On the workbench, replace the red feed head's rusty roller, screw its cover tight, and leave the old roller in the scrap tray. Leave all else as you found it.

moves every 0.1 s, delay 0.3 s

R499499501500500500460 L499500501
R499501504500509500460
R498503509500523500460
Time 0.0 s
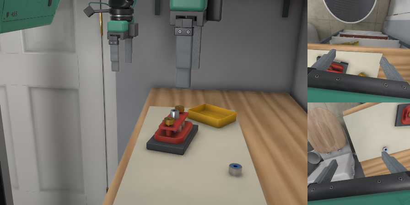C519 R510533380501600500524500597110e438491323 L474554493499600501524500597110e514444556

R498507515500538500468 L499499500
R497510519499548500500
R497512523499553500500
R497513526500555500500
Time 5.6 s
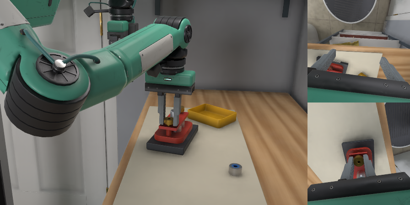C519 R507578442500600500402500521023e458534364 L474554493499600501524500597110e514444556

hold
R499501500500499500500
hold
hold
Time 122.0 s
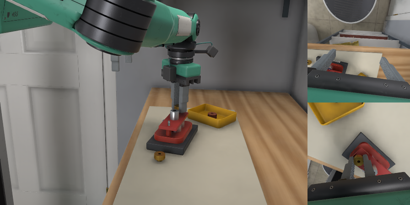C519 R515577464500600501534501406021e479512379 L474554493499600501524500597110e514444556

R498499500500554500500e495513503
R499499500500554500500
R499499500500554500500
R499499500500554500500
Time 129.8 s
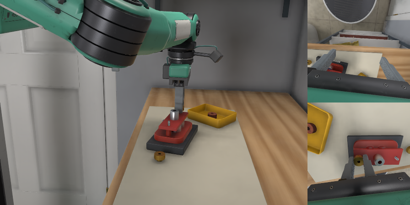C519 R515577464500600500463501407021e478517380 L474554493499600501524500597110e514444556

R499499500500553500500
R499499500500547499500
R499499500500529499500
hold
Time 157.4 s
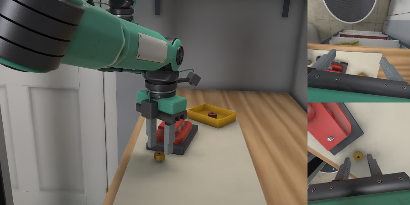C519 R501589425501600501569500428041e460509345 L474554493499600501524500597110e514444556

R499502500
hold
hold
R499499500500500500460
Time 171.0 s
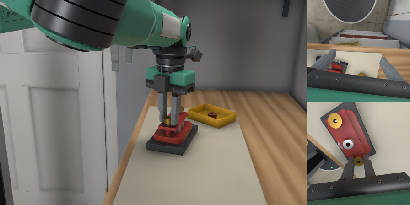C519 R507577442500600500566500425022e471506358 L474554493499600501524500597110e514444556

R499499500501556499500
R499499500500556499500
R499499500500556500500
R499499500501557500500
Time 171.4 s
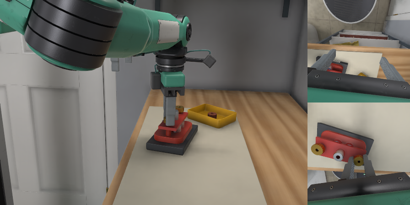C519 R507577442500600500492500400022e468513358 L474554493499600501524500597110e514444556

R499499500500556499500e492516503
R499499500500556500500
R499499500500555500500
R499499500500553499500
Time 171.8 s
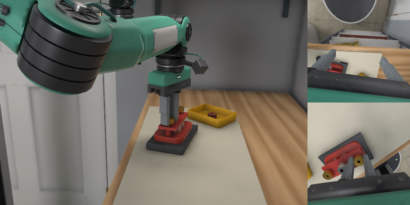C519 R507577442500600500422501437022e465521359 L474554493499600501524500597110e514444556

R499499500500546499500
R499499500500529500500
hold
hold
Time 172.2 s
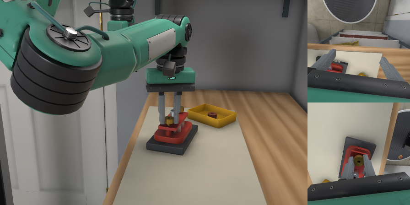C519 R507577442501600500400500509022e461528361 L474554493499600501524500597110e514444556

hold
R499499499500500499511
hold
R499500500500500500500
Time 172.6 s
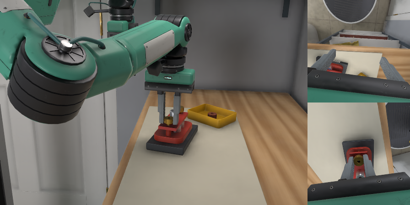C519 R507577442500600500403500525022e461529362 L474554493499600501524500597110e514444556

R499500500
R499499500500491500500
R499499500500475500500
R499499500500461500500e509483495
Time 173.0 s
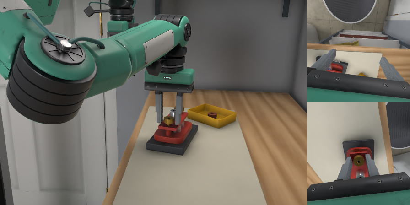C519 R507577442501600500403501526033e460529362 L474554493499600501524500597110e514444556

R499499499500452500500
R499499499500447500500
R499499500500446500500
R499499500500446500500
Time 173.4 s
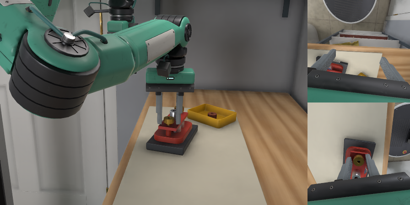C519 R507577442501600500401501486033e463523360 L474554493499600501524500597110e514444556

R499499500500445499500
R498499500500446500500
R499499500500446500500
R499499500500446500500
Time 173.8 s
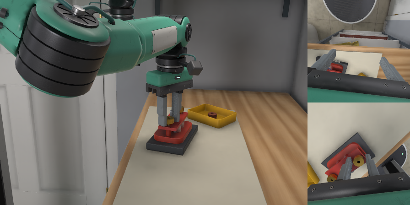C519 R507578442501600500439501421033e467517358 L474554493499600501524500597110e514444556

R499499500500445500500e508482499
R499499500500446500500
R499499500500446500500
R499499500500446500500
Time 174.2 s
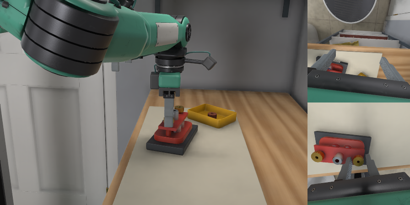C519 R507578442501600500512500401033e470510358 L474554493499600501524500597110e514444556

R499499500500445500500
R499499499500445500500
R499499500500446500500
R499499500500446500500
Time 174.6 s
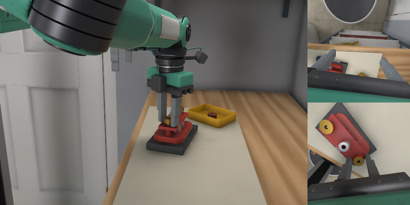C519 R507577442501600500579500438033e472504358 L474554493499600501524500597110e514444556

R499499500500446500500e506484502
R499499500500445500500
R499499500500446500500
R499499500500446500500
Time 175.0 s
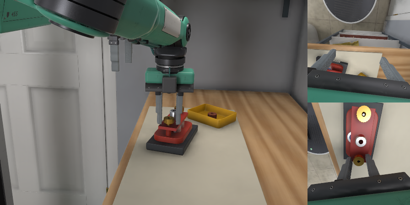C519 R507578442501600500599499511033e474498359 L474554493499600501524500597110e514444556

R499499500500445500500
R499499500500445500500
R499499500500446500500
R499499499500446500500
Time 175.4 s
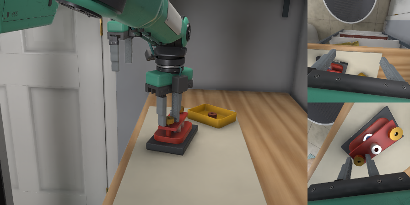C519 R507577442501600501562499578033e476493359 L474554493499600501524500597110e514444556

R499499500500446500500
R499499499500446500500
R499499500500445499500e504488504
R499499500500447499500
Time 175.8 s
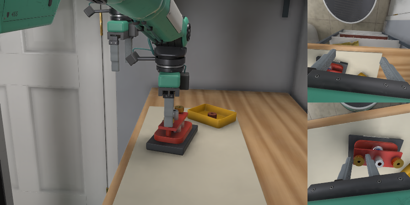C519 R507577442501600501490499599033e478489360 L474554493499600501524500597110e514444556

R499499500499451500500
R499499500499464500500
R499499500500481500500
hold
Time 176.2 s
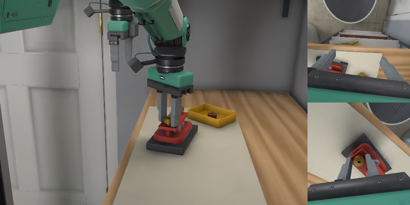C519 R507577442501600501424500564033e479484362 L474554493499600501524500597110e514444556

hold
R499499500500501500466
hold
hold
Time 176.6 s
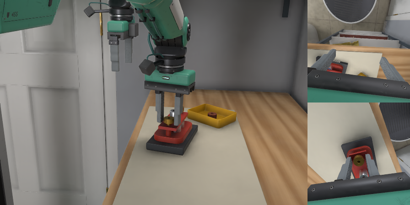C519 R507577442501600501410500543033e479484362 L474554493499600501524500597110e514444556

hold
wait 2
R499499500500517500500
R499499499500534500500
R499499499500546500500
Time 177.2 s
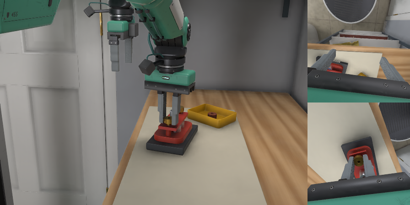C519 R507577442501600501410500544021e479484362 L474554493499600501524500597110e514444556

R499499499500552500500
R499499499500555500500
R499499499500555500500
R499500499500555500500e497510498
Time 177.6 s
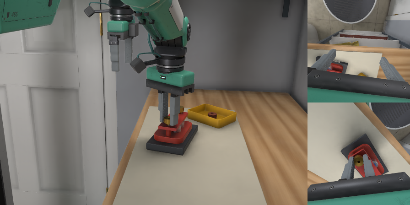C519 R507577442501600501442500581021e478487361 L474554493499600501524500597110e514444556

R499500499500555500500
R499500499500556500500
R499500499500556500500
R499499499500555500500
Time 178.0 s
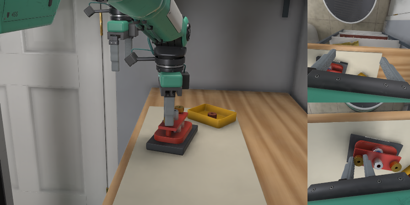C519 R507577442501600501517499599021e477491360 L474554493499600501524500597110e514444556

R499499499501555500500
R499499499501555500500e496511498
R499499499501555500500
R499499499501555500500
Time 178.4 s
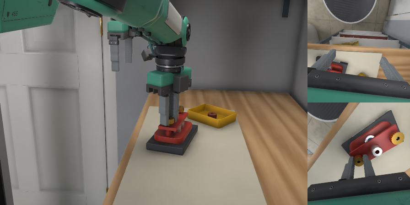C519 R507577442501600500582499557021e475496359 L474554493499600501524500597110e514444556

R499499499501555500500
R499499499501556500500
R499499499501556500500
R499499499501555499500
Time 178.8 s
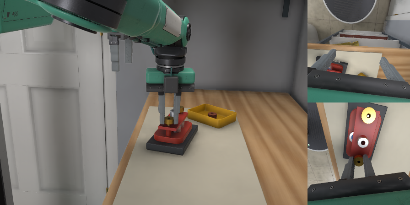C519 R507577442500600500598500482021e473501358 L474554493499600501524500597110e514444556

R499499499500555499500
R499499499500556499500e494513499
R499499499500555499500
R499499499500555499500
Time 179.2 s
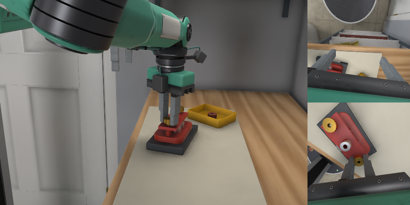C519 R507577442500600500556500417021e471508358 L474554493499600501524500597110e514444556

R499499499500555499500
R499499499500555499500
R499499499500555499500
R499499499500555499500
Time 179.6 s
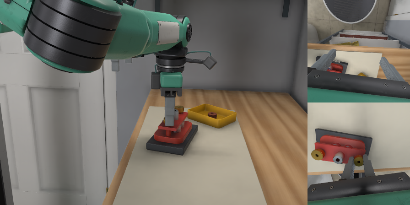C519 R507578442500600500480501402021e468514358 L474554493499600501524500597110e514444556

R499499499500555499500e493515503
R499499499500552499500
R499499499500546500500
R499499499500529500500
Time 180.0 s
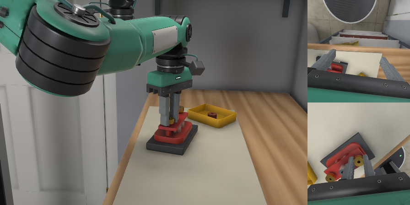C519 R507578442500600501416501446021e464521359 L474554493499600501524500597110e514444556

hold
hold
hold
R499499499500500499512
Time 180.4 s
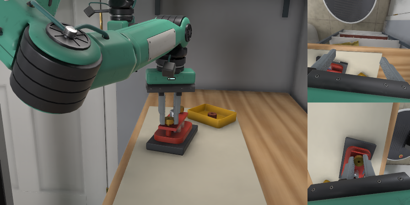C519 R507578442500600501400500496021e462525360 L474554493499600501524500597110e514444556

hold
R499500500500499500500
hold
R499499501500490500500
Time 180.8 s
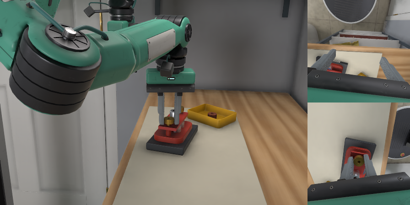C519 R507578442501600501400501497033e462525360 L474554493499600501524500597110e514444556

R498499501500474500500
R498499500500459500500
R499499500500450500500
R499499500500446500500
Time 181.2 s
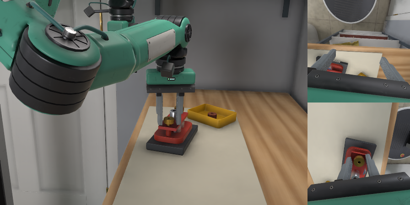C519 R507578442501600500401501487033e463524360 L474554493499600501524500597110e514444556

R499499500500444500500
R499499500500444500500e510480498
R499499500500444499500
R499499500500444499500
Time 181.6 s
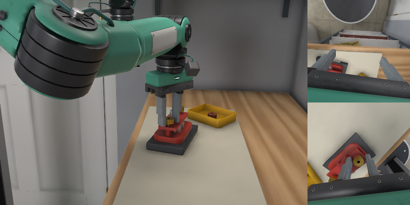C519 R507578442501600501434501425033e466517358 L474554493499600501524500597110e514444556

R499499500500443500500
R499499500500443500500
R499499500500444500500
R499499500500444500500
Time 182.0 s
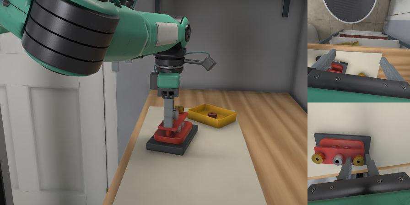C519 R507578442501600500509500400033e470510358 L474554493499600501524500597110e514444556

R499499500500443500500
R499499499500443500500e507483502
R499499500500444500500
R500498500500444500500
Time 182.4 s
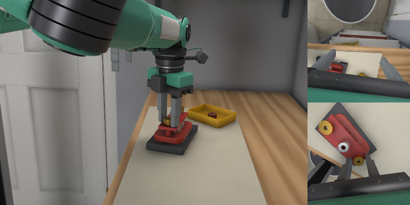C519 R507578442501600501578500438033e472504358 L474554493499600501524500597110e514444556

R499499500500444500500
R499499500500443500500
R499499500500444500500
R499499500500444500500
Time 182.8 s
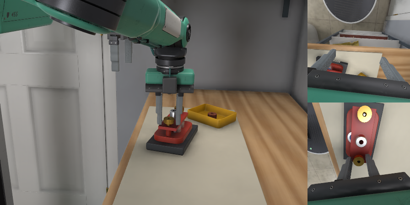C519 R507578442501600501599499513033e475497359 L474554493499600501524500597110e514444556

R499499500500443500500
R499499500500443499500e505486504
R499499500500444499500
R499499499500444500500
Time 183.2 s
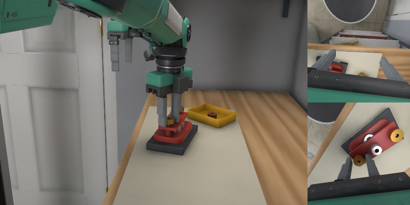C519 R507578442501600501559499581033e476493360 L474554493499600501524500597110e514444556

R498499499499444500500
R499499500500445500500
R499499500500449500500
R499499500500462500500
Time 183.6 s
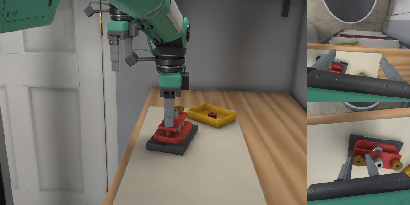C519 R507578442501600501482499598033e478488361 L474554493499600501524500597110e514444556

R499499500500481500500
hold
hold
R499499500500500499466
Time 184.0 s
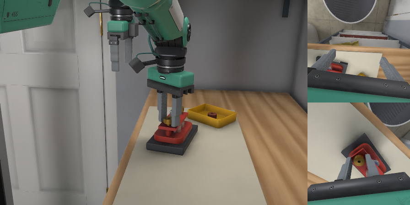C519 R507577442501600501427500569033e479485362 L474554493499600501524500597110e514444556

hold
hold
hold
hold
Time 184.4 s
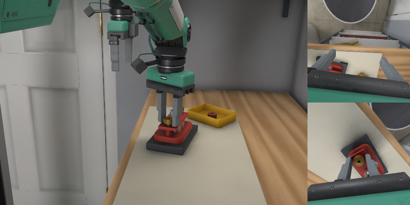C519 R507577442501600501426500567022e479485362 L474554493499600501524500597110e514444556

hold
R499499499500517500500
R499499499500535500500
R499499499500548500500e498507498
R499499499500554500500
R499499499500556500500
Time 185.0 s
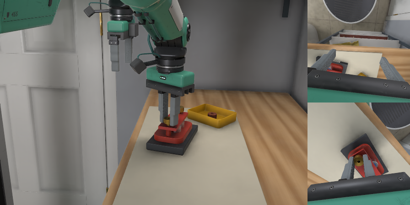C519 R507578442501600501437500578021e478486361 L474554493499600501524500597110e514444556

R499499499500557500500
R498499499500557501500
R498499499501556500500
R498499499501556500500e496510497
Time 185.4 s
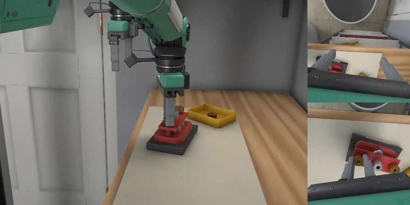C519 R507578442501600501509499600021e477490360 L474554493499600501524500597110e514444556

R498499499501557500500
R498499499501557500500
R498499499501556500500
R498499499501556500500
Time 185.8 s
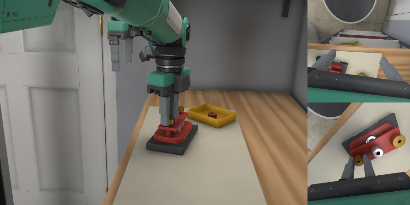C519 R507578442501600500578499562021e476495359 L474554493499600501524500597110e514444556

R498499499501557500500
R498499499501557499500
R498499499501556499500
R499499500501557499500e494513498
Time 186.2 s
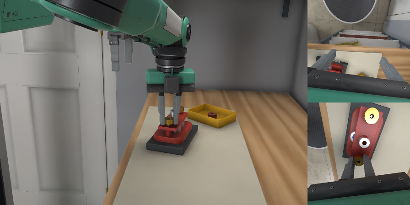C519 R507578442500600500599500486021e474501358 L474554493499600501524500597110e514444556

R499499500501557499500
R499499500501556499500
R499499499501556499500
R499499499500556499500
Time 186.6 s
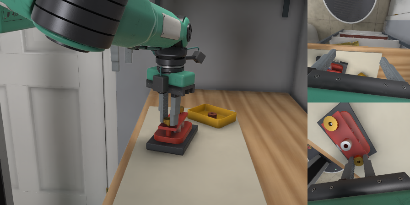C519 R507578442500600500558500419021e471506358 L474554493499600501524500597110e514444556

R499499499500557499500
R499499500500557499500
R499499500500556499500e493516502
R499499499500557499500
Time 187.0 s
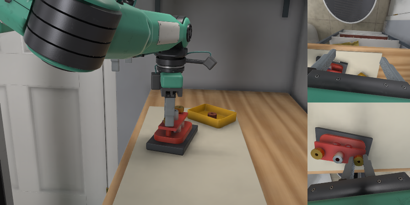C519 R507578442500600501482500402021e468514358 L474554493499600501524500597110e514444556

R499499499500556499500
R499499499500553499500
R499499499500546499500
R499499499499529499500
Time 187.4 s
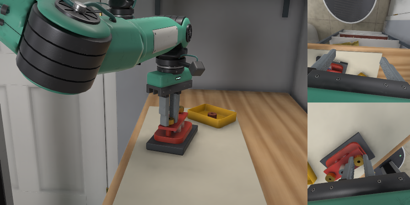C519 R507578442500600501416501446021e464521359 L474554493499600501524500597110e514444556

hold
hold
hold
R499499499499500500512
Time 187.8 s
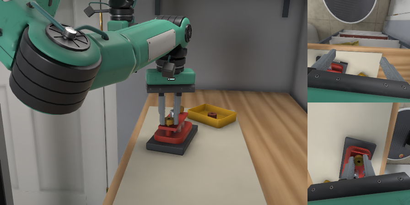C519 R507578442501600501400501497021e462526360 L474554493499600501524500597110e514444556

hold
R499499500500500499500
hold
R499500500500491500500
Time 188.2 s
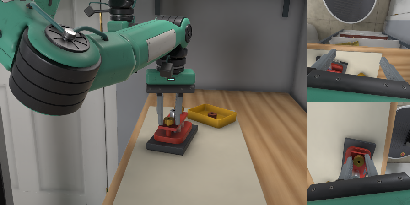C519 R507578442500600501400500497033e462526360 L474554493499600501524500597110e514444556

R499500500499474500500e507488498
R499499500500459500500
R499499500500450500500
R499499500500446500500
